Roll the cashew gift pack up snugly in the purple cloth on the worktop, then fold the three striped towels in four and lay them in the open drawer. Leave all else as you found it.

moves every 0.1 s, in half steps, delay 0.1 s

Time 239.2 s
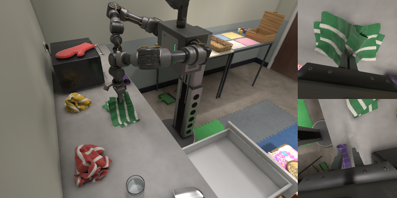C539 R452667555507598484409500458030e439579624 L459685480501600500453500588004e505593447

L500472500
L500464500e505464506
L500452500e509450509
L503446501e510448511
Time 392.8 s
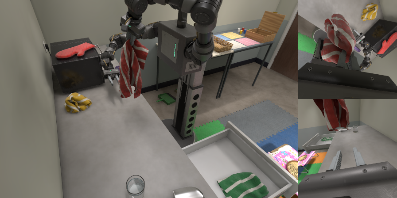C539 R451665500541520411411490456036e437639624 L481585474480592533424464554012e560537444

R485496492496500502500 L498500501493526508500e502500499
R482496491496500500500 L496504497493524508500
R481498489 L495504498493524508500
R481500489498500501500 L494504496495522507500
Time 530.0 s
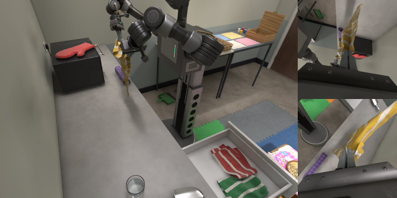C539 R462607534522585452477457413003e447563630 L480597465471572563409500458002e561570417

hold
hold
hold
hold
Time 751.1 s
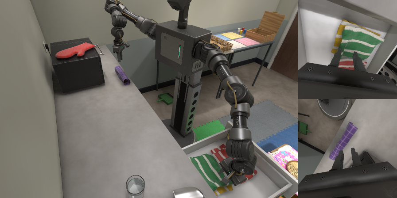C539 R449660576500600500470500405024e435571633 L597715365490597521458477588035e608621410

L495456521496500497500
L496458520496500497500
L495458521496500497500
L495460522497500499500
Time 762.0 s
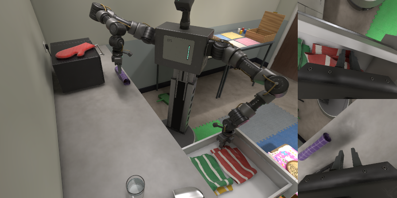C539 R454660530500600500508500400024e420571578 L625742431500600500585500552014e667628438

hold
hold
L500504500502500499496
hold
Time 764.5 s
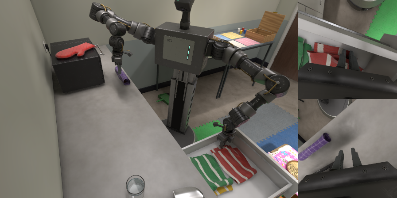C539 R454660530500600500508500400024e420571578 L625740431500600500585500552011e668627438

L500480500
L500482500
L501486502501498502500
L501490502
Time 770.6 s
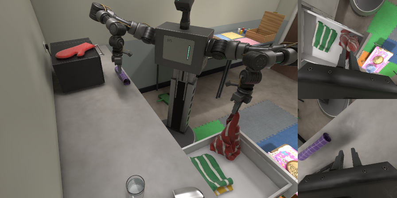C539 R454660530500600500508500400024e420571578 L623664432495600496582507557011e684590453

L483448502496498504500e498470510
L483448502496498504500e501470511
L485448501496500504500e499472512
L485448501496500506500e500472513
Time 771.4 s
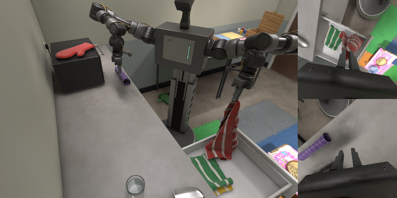C539 R454660530500600500508500400024e420571578 L616643432487599490580516557011e683578457

L486448503496500504500e497472513
L486448503496500504500e495472513
L484448503496500506500e496472515
L485448501496500506500
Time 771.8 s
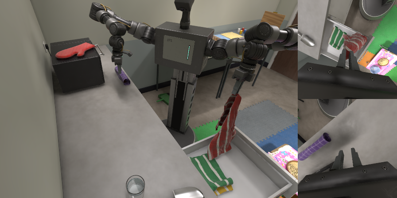C539 R454660530500600500508500400024e420571578 L613633433484598486580521557011e682572460

L485448501496500504500
L486448503496500504500
L483448502496500504500
L483448502496500504500e493472517
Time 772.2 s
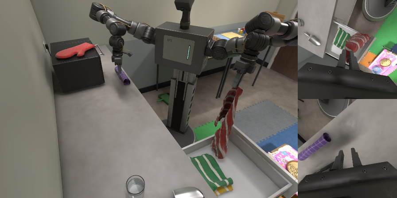C539 R454660530500600500508500400024e420571578 L611623433481597484579525556011e681567462

L482450500496500504500e488468517
L479450497496500504500e487468513
L475452494497500504500e482468509
L472454494497500504500
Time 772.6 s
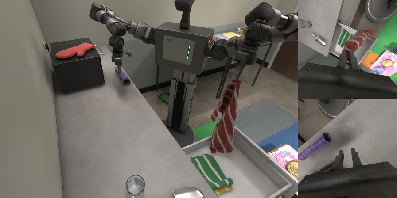C539 R454660530500600500508500400024e420571578 L607612433478596481578529555011e679561465

L469456491497500504500
L469456491497500504500
L469456491
L470456493497500504500
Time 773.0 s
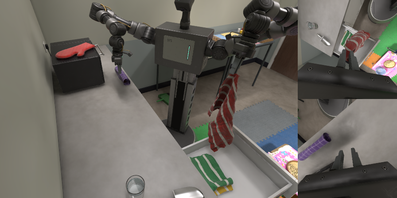C539 R454660530500600500508500400024e420571578 L601603431475595479577532555011e674554466

L470456493497500504500
L469458491497500504500
L471456490497500504500
L469456491e469468513
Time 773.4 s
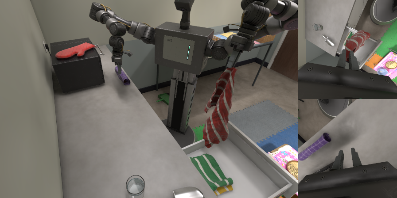C539 R454660530500600500508500400024e420571578 L595594430474594478577534554011e668549467

L469456491497500504500
L470456493
L470454493496500502500
L471456490496500502500
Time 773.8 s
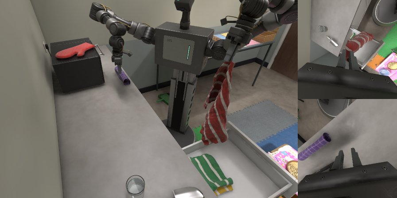C539 R454660530500600500508500400024e420571578 L588586428472593477576537554011e661543469

L469456491497500504497
L471460492497500504500e470474517
L482474495e481480516
Le494490510
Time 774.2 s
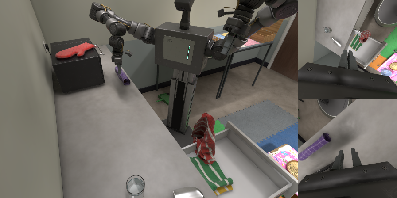C539 R454660530500600500508500400024e420571578 L582577426470592475575539553005e654537471

hold
hold
hold
hold
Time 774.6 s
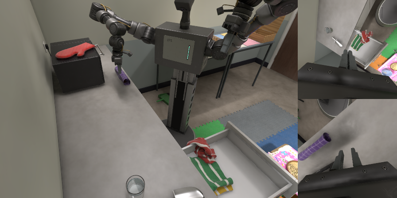C539 R454660530500600500508500400024e420571578 L581576426470592475575539553000e653536473

hold
hold
hold
hold
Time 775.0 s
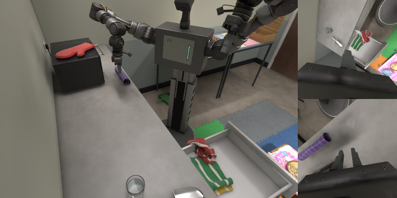C539 R454660530500600500508500400024e420571578 L581576426470592475575539553000e653536473

hold
hold
hold
hold
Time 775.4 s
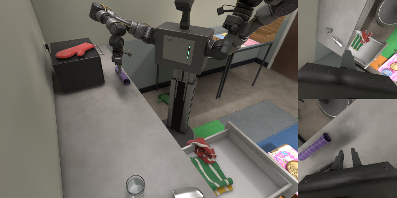C539 R454660530500600500508500400024e420571578 L581576426470592475575539553000e653536473

hold
hold
hold
hold
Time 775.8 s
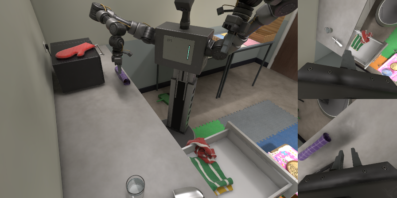C539 R454660530500600500508500400024e420571578 L581576426470592475575539553000e653536473

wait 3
L500514500501500497540
L502530499503502496540
L502550499504502494540
L503566496505504493540
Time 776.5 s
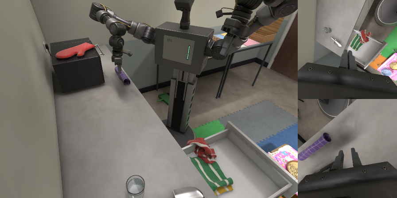C539 R454660530500600500508500400024e420571578 L581578426471592475576538553002e653537471

L503588496508504489540
L504602496508506489540
L505610497509506487540e499532458
L505610497509506487540e494530461
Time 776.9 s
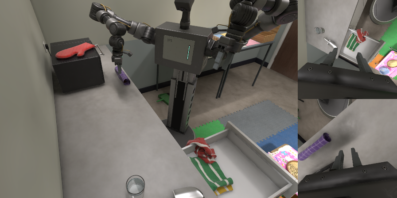C539 R454660530500600500508500400024e420571578 L582597425477596481580529552067e654542464

L505610497509506487536
L505610497509506487500
L506610495508506489500
L507608492506504490500
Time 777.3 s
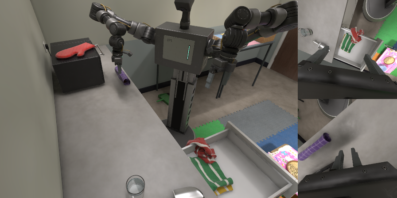C539 R454660530500600500508500400024e420571578 L583620424486598488585518550110e652549455

L508608489507504492500e484538459
L508608489507506492500e479542457
L508606489507506492500e481560449
L509608491506506490500e481568447
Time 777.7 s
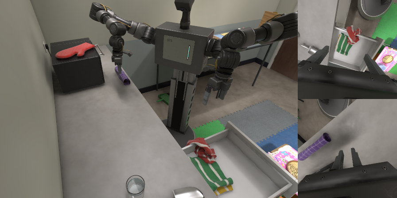C539 R454660530500600500508500400024e420571578 L585641422492599493587511548110e649557447

L510608488506506490500
L510608488505506493500e480570454
L508606489505504493500e479572457
L507606492504504494500
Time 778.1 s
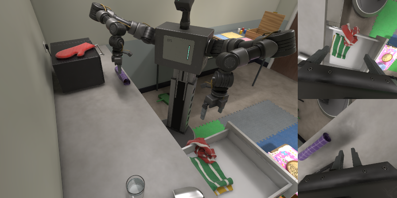C539 R454660530500600500508500400024e420571578 L586663420498600498590503544110e645571436

L505608493503502496500e481574467
L504608496e488582470
L503608496500500500500
L503606496
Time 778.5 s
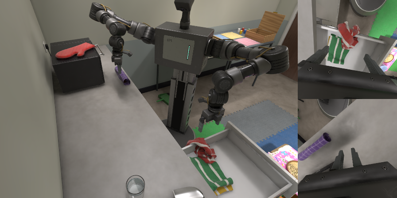C539 R454660530500600500508500400024e420571578 L587685419500600500590500543110e641586429

L503594496
L501578497e496566488
L499558498e498556492
L502542499
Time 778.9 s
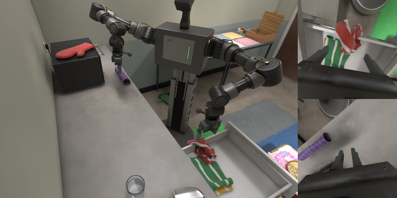C539 R454660530500600500508500400024e420571578 L587703418500600500590500543110e638599426

L502522499
hold
hold
hold
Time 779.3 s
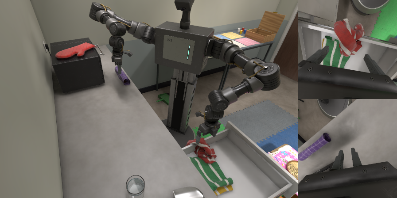C539 R454660530500600500508500400024e420571577 L588707418500600500590500543110e638604425

L498506501
L498514501
L499522503
L501526502
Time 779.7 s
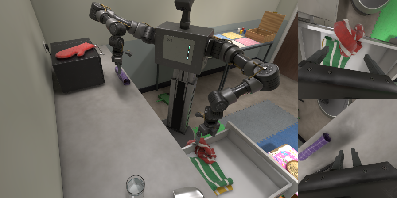C539 R454660530500600500508500400024e420571577 L588709418500600500590500543110e638605425

L501534502
L499542503
L496546502
L498546501
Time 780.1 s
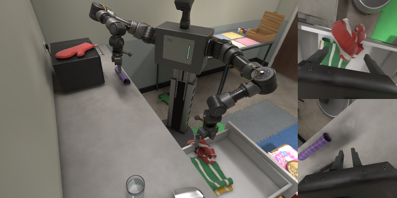C539 R454660530500600500508500400024e420571577 L587716419500600500590500543110e637609425

L498546501
L499544503
L499540503
L499532503
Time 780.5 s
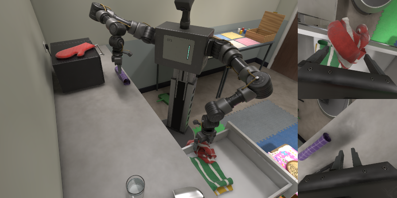C539 R454660530500600500508500400024e420571577 L587724419500600500590500543110e634616424

L500524500
L501516502
L501508502
hold
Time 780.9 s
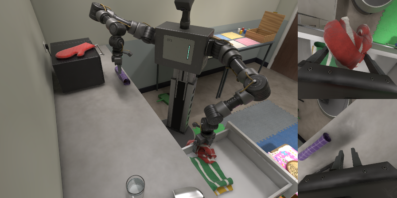C539 R454660530500600500508500400024e420571577 L587730419500600500590500543110e633619424

L500500500
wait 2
L500500500500500500460
L500500500500500500460
L500500500500500500460
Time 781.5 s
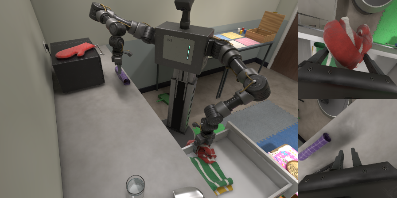C539 R454660530500600500508500400024e420571577 L587730419500600500590500543106e633620424

L500500500500500500460
L500500500500500500460
L500500500500500500490
L500500500500500500490
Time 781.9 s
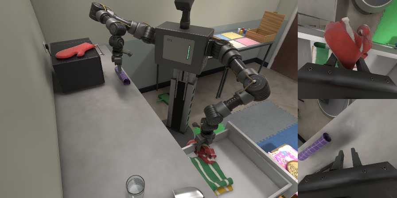C539 R454660530500600500508500400024e420571577 L587730419500600500590500543049e633620424

L500500500500500500490
L501500502500500500490
L501500502500500500460
L500500500500500500490
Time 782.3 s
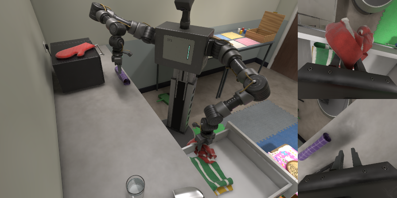C539 R454660530500600500508500400024e420571577 L587730419500600500590500543034e633620424

L500500500500500500490
L500500500500500500490
L500500500500500500490
L500500500500500500492
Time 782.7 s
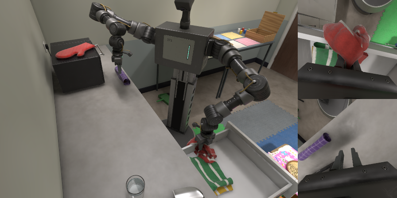C539 R454660530500600500508500400024e420571577 L587730419500600500590500543014e633620424

L500498500500500500493
L500498500500500500493
hold
hold
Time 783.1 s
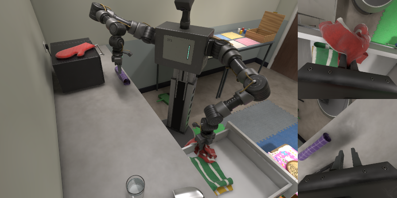C539 R454660530500600500508500400024e420571577 L587730419500600500590500543006e633620424

hold
hold
hold
hold
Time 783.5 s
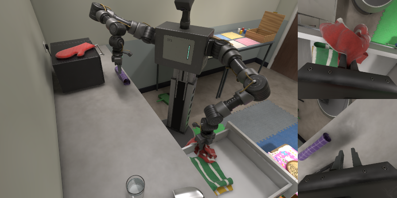C539 R454660530500600500508500400024e420571577 L587730419500600500590500543006e633620424

hold
hold
hold
hold
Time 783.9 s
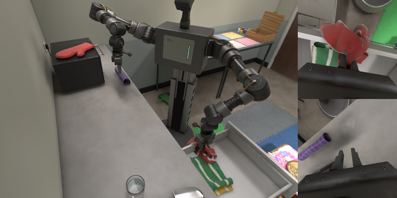C539 R454660530500600500508500400024e420571577 L587730419500600500590500543006e633620424

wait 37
L501496502
L503490501
L502482499
L502476499
L502470499
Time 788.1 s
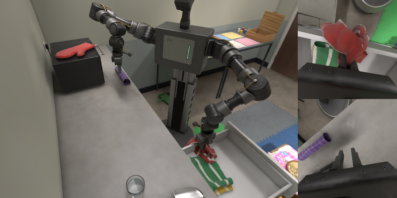C539 R454660530500600500508500400024e420571577 L587728419500600500590500543006e634618424

L503464501
L504462500
L504462500e509468500
L504462498
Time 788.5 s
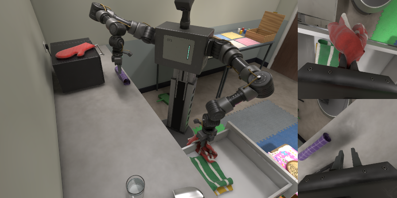C539 R454660530500600500508500400024e420571577 L588722419500600500590500543006e636614424

L502462499
L504462500
L504460500
L508462498
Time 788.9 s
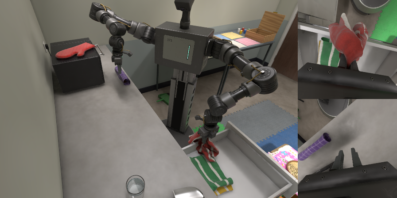C539 R454660530500600500508500400024e420571577 L588714419500600500590500543006e638608425

L509462500
L512464501500498500500
L513464500
L513466500
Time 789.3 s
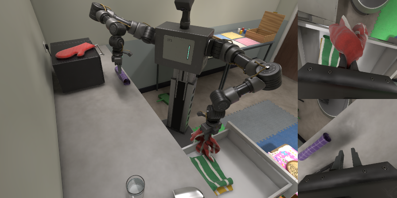C539 R454660530500600500508500400024e420571577 L590706419500600500590500543006e641604426

L513464500502498499500
L513464500
L515464499500498500500
L515466499500498500500
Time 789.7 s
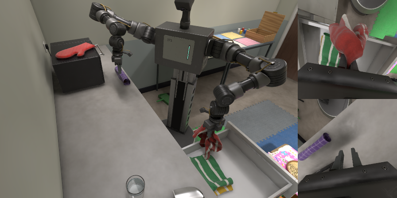C539 R454660530500600500508500400024e420571577 L593699419500600500589500545006e645600427

L516466501
L513468500500498500500
L512474501
L507480501
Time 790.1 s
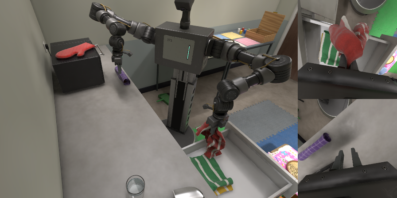C539 R454660530500600500508500400024e420571577 L596693419500600500589500546006e650597429

L504486500
hold
hold
hold
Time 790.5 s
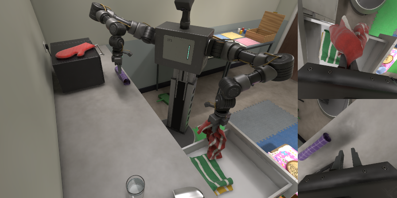C539 R454660530500600500508500400024e420571577 L597690419500600500589500546006e651595430

hold
hold
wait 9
L500492500
L500482500500498500500
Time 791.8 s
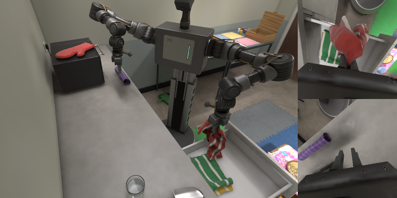C539 R454660530500600500508500400024e420571577 L597690419500600500589500546006e651595430

L500472500
L498464501e501474506
L497454499
L497446499500498500500
